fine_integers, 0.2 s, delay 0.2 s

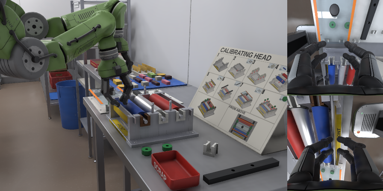R 381 -14 97, 19 -1 -98, -98 1 -19, 9, tips 19 -13 147, 18 13 147, -18 12 147, -18 -12 146. L 443 207 142, 1 0 -100, 100 -1 1, 46, tips 19 31 147, 18 -31 146, -18 -31 146, -18 31 146. Base. Camera 98 -925 381, 36 89 -27, 93 -38 0
38118,-1371,9671,-21131,21376,-2100,935,1854,-1276,14689,1842,1259,14660,-1842,1239,14663,-1842,-1244,14621,44317,20665,14170,22306,22065,73,4601,1889,3108,14659,1842,-3092,14628,-1842,-3093,14632,-1842,3072,14606,0,0,0

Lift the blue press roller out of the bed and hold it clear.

38459,-1407,7998,-21068,21373,-2041,503,1854,-877,14689,1842,959,14660,-1842,939,14663,-1842,-1044,14721,44290,20641,14178,22303,22065,82,4600,1885,3114,14658,1842,-3102,14624,-1842,-3102,14628,-1842,3089,14606,0,10,-1
